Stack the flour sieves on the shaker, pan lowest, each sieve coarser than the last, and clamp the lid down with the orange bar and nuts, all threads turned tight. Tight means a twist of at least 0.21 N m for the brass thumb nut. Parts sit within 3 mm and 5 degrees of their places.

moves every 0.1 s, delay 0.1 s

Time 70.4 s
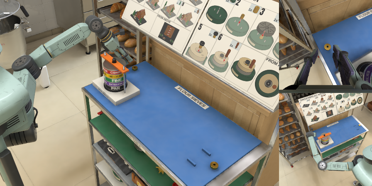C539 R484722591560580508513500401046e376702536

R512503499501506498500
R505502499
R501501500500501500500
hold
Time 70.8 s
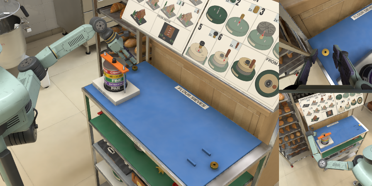C539 R488723590562579504505501400046e381704537

hold
hold
R502507500
R504514500
R506520500
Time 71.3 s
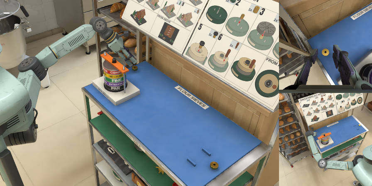C539 R488724591562579503505500400046e382704537

R507520500
R506519500
R504515501
R502508501
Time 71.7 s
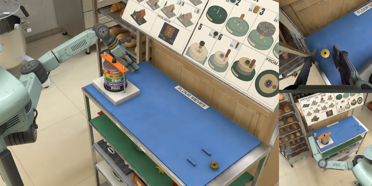C539 R491733590562579503504500400046e383708537

R501503500
hold
R501503500500500500460
R501503500500500500460
R501503500500500500460
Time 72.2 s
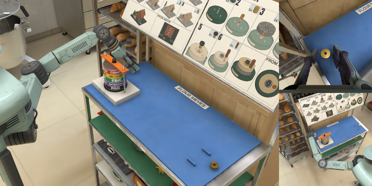C539 R491734591562579503505500400046e383709537

R501503501501499500460
R501503502501499500464
hold
hold
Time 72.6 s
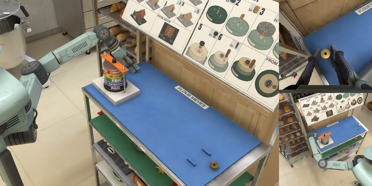C539 R492734590562579503505500400030e383709537

hold
R497493501
R492481502501499501500
R479470501500496500500
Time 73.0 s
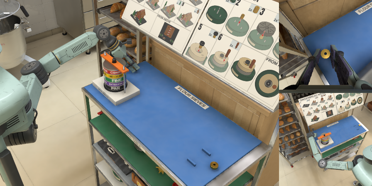C539 R491733590562579503505500400029e383709537

R466465499500493500500
R460464498500492500500
R460462496500492500500
R463459494499492500500
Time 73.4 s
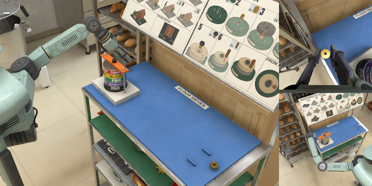C539 R479720590561579509514501401029e372702536

R466456491499492500500
R470454487499492500500
R472455481500492500500e479478490
R474459474500491501500
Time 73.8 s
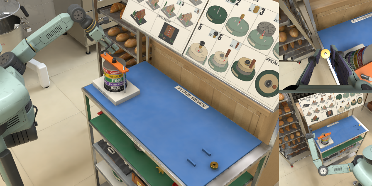C539 R466704587560579515524500403029e360693532

R476466467499491500500
R479475459499490500500
R483486455499491500500
R489495460500493500500
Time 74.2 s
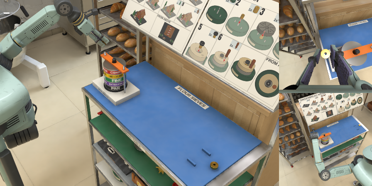C539 R454687573557579525539500408029e349686525

R494499472499495500500
R498501485
hold
hold
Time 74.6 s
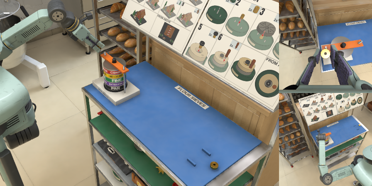C539 R451686561554579529547500412029e343683520

hold
R508501504
R515503508
R517505509
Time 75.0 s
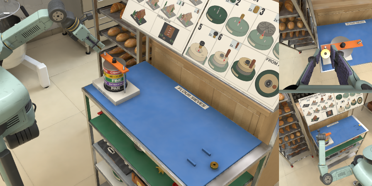C539 R452686561555579528546500411029e344683521

R513506507
R507507504
R503509502
R500510500
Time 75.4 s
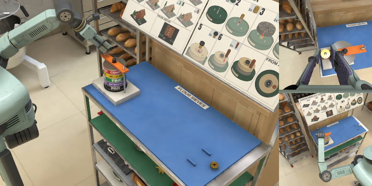C539 R458688564554579528546500411029e348683524

R500509500
R500506500
hold
hold
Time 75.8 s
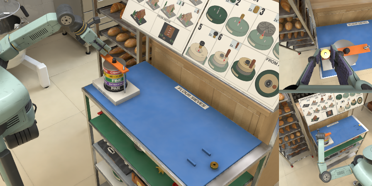C539 R458692564555579529546500411029e347685524

hold
R500500500500500500511
hold
hold
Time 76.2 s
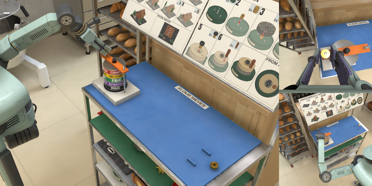C539 R458692564555579529546500411033e347685524

hold
R500500500499500502500
R500501500498500505500
R500501500496500508500
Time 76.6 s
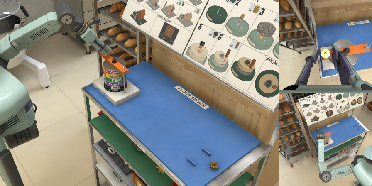C539 R458692564553580528546500411040e348684524

R501501500494500511500
R501501501493500514500
R501502501492500516500
R501502500492500516500
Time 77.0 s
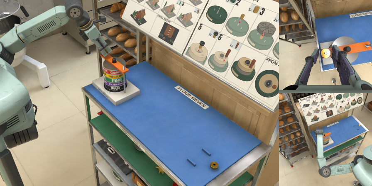C539 R458693564539590520546500411040e355677526

R501501500492500516500
R501501500493499515500
R501501500493499515500
R501501501493500515500
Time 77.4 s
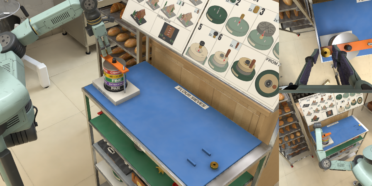C539 R459694565517598509547500412040e369669528

R501500501493500514500
R501500500495489510500
R500500499498469504500
R499500500500454501500
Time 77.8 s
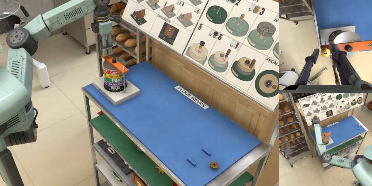C539 R459694565500600500557500417040e382664528

R499500500500449500500
R500500501500449500500
R501500500500450500500
R500500500500449500500e499496497
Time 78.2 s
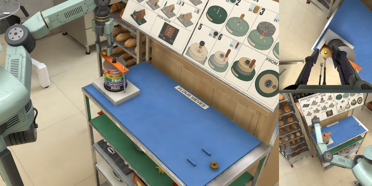C539 R459694565500600500597500477040e382660526

R500500500500449500500e499502501
R500500500500449500500
R501500500500449500500e500501500
R500500500500449500500e500502501
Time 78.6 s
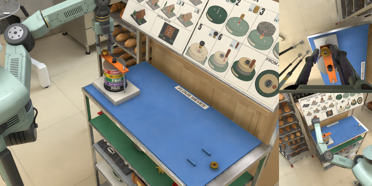C539 R459694565500600500591500541040e382658525

R500500500500448500500
R500500500500448500500e499500500
R500500499500449500500
R500501500500460500500e500499499
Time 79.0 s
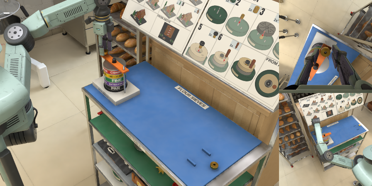C539 R459694565500600500531500595040e382658525

R500499500500479500500
R500499500
hold
hold
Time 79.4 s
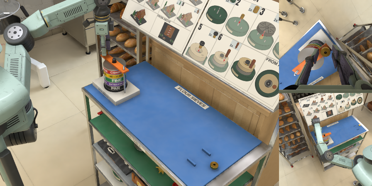C539 R459694565500600500504500600040e382658525

R500500500500500500460
hold
hold
hold
hold
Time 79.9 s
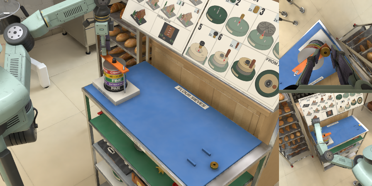C539 R459694565500600500504500600029e382658525

hold
hold
hold
hold
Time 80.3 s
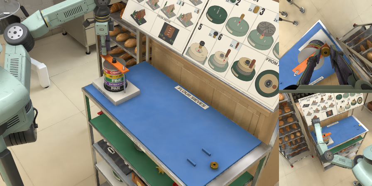C539 R459694565500600500504500600027e382658525

hold
R500500500500523500500
R500500500500546500500
R500500501500555500500
R500500501500555500500
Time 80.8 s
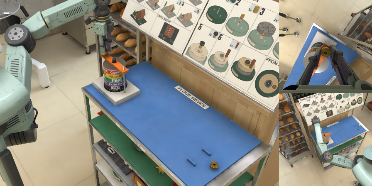C539 R459694565500600500545500589027e382660526

R500500501501555500500
R500500501500556500500
R500500501500556500500
R500500501500556500500
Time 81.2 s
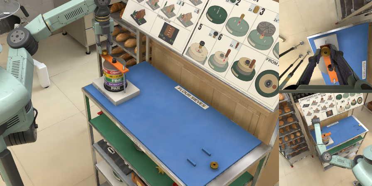C539 R459694565500600500596501529027e383664528

R500500501500557500500
R500500500500557499500
R500500500500556499500e499501501
R500500500500556500500
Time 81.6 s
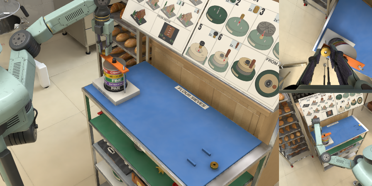C539 R459694565500600500586500449027e383668530

R500500500500555500500e501502501
R500500500500557500500e500498499
R500500500500557500500
R500501500500556500500
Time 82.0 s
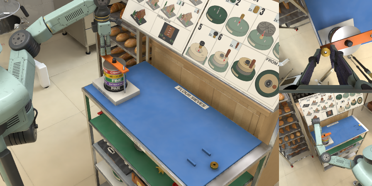C539 R459694565500600500522500402027e383668530

R500500500500555500500e500499500
R500501500500557500500e498495498
R500501500500556500500
R500501500500556500500e499498499
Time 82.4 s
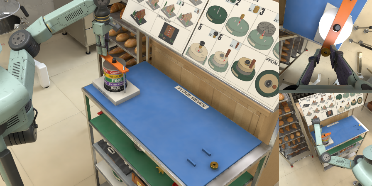C539 R459694565500600500444500417027e383668530

R500501499500555500500
R500501499500556501500
R500501500500556501500e501501500
R499501500500556500500e498495498
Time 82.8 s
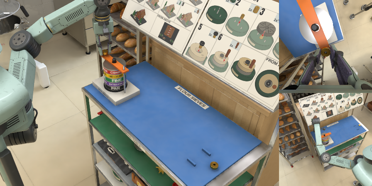C539 R459694565500600500401500485027e383669531

R499501500500556500500
R499501500500555501500
R499501500500555501500
R499501500500553500500
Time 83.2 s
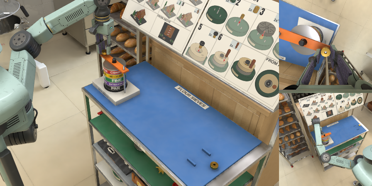C539 R459694565500600500415500553027e383669531

R499500500500534500500
hold
hold
hold
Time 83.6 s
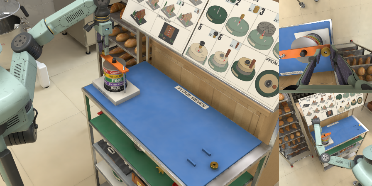C539 R459694565501600500451500587027e384672532

R499500500500500501510
hold
hold
hold
R500500500500487500500
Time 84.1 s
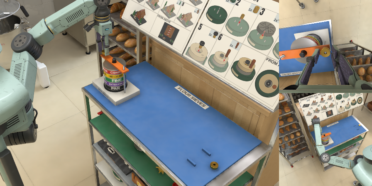C539 R459694565500600500451500587037e384672532

R500500500500466500500
R500500500500450500500
R500500500500443500500
R500500501500442500500
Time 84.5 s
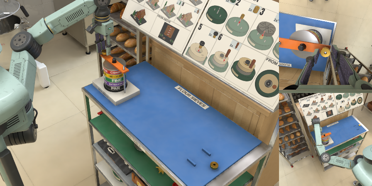C539 R459694565500600500420500560037e384670531

R500500500500443500500
R500500500500444500500
R500500500500443500500
R500500500501444499500
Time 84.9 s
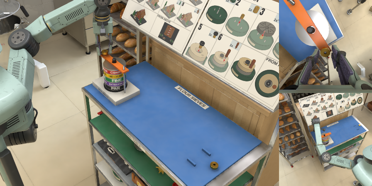C539 R459694565500600500402499481037e383666529

R500500500501444500500
R500500500500443500500
R500500500500443499500e499485492
R500500500500444499500e498493496
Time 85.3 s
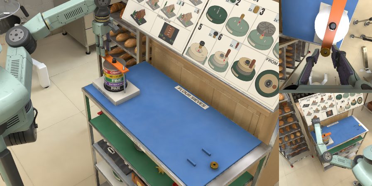C539 R459694565500600500439500421037e382661527

R500499500500444500500e500498499
R500500500500443500500e501500501
R500500500500443500500e500500500
R500500500500444500500
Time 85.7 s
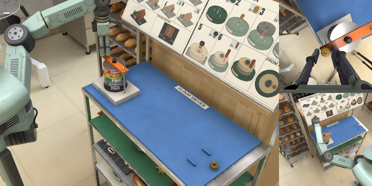C539 R459694565500600500517500401037e382659526

R500500500500444500500e500502501
R500500500500443500500
R500501500500443500500e500503501
R500499500500443500500e500500500
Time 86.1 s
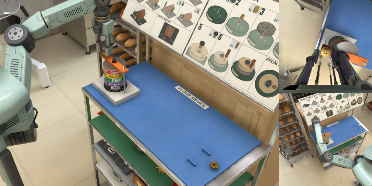C539 R459694565500600500589500455037e382659526

R500500500500443500500e500500500
R500500500500444500500e500500500
R500500500500442500500
R500500500500444500500e500501501
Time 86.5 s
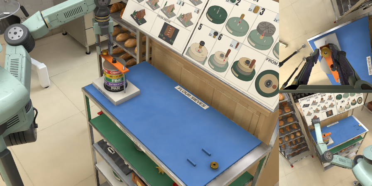C539 R459694565500600500597500525037e382659526

R500500500500443500500
R500501500500444500500e500495497
R500499500500443500500
R500499500500455500500
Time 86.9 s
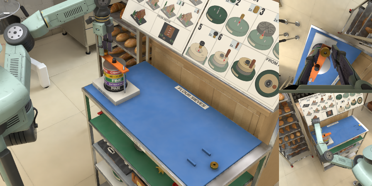C539 R459694565500600500538500593037e382658525

R500500500500478500500
hold
hold
R500500500500500500463
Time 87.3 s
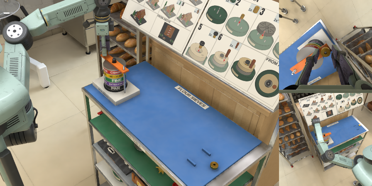C539 R459694565500600500498500600037e382655523

hold
hold
hold
hold
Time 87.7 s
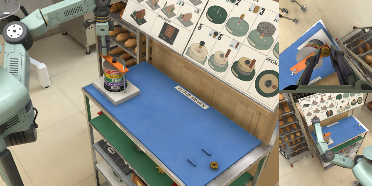C539 R459694565500600500497500600029e382655523

hold
hold
hold
R500500500500523500500
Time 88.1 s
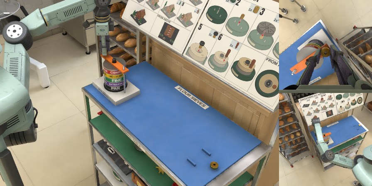C539 R459694565500600500497500600028e382655523

R500500500500546500500
R500500500500556500500
R500500500500557500500
R500500500500556500500
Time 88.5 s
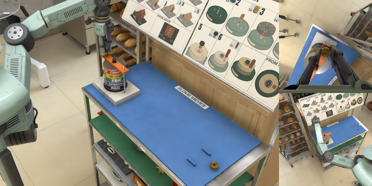C539 R459694565500600500539500592027e382659525

R500500500500556500500
R500500500500555500500
R500500500500557500500
R500500500499556500500
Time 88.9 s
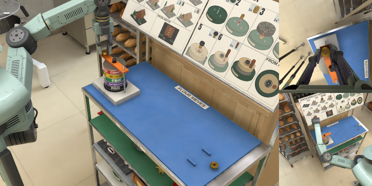C539 R459694565499600500597500524027e382663528

R500500500499556500500
R500500499500556500500
R500500499500556500500e500505502
R500500499499556500500e500501500
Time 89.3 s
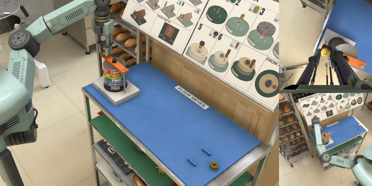C539 R459694565500600500583500444027e383668530

R500500499499556500500
R499500500500557500500e500501501
R499500500500558500500e499497499
R499500500500557500500
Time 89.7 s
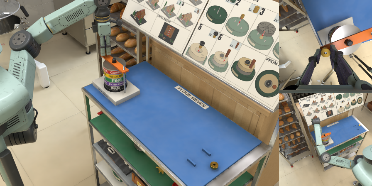C539 R459694565500600500517500401027e383669530

R499500500500555500500
R499500500500556501500e500498499
R499500500500557501500
R499500500500556500500e501500501
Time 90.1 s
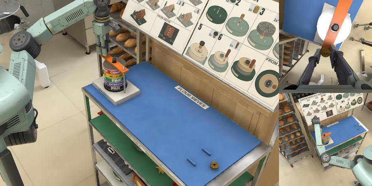C539 R459694565500600500438500422027e383669530

R499500500500557500500e499497499
R499500501500556500500
R499500501500557501500
R499500501500557500500e500497499
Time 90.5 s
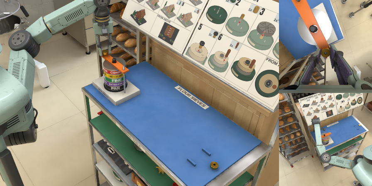C539 R459694564500600500400500491027e383669530

R500500501500557500500
R500500501501557500500
R500500501501553500500
R500500501500534500500
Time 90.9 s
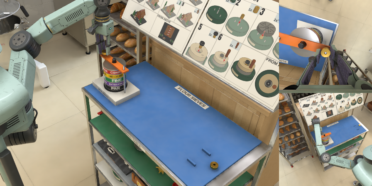C539 R459694564500600500426500568027e383670531

hold
R500500501500502500500
hold
hold
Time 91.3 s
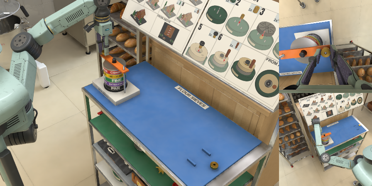C539 R459694564500600499450500587027e384671532

R500500501501499500510
hold
hold
hold
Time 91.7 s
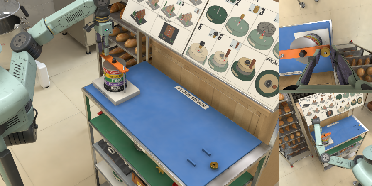C539 R459694565500600500450500587033e384671532

R500500500500496500500
R500500500500477500500
R500500500500457500500e497490496
R500500500500446500500
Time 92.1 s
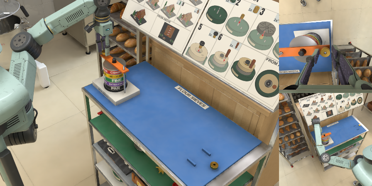C539 R459694565500600500445500583037e384670531

R500500500500444499500
R500500500500444499500
R500500500500444500500
R500499500500444500500
